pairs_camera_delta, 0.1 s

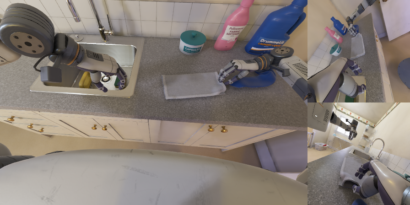R 346 -105 577, -52 59 62, -85 -40 -34, 25, tips 15 27 125, 24 66 125, 7 66 125, -10 40 66, -22 40 59. L -145 -55 410, -5 52 85, -91 32 -25, 36, tips 15 -21 125, 24 -72 125, 6 -73 125, -10 -40 66, -21 -39 60. Base. Head 5 59. Camera 480, 0 -51 -86

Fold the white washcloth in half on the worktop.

R: position x=+14 y=-8 z=-23 grip=+12 thumb thumb_x=+0 thumb_y=-5 thumb_z=+0 index index_x=+0 index_y=+6 index_z=+1 middle middle_x=+0 middle_y=+6 middle_z=+0 ring ring_x=+0 ring_y=+0 ring_z=-1 little little_x=+0 little_y=+0 little_z=-1 | L: position x=+0 y=+0 z=+0 thumb thumb_x=+0 thumb_y=+0 thumb_z=+0 ring ring_x=+0 ring_y=+0 ring_z=+0 little little_x=+1 little_y=+0 little_z=+0
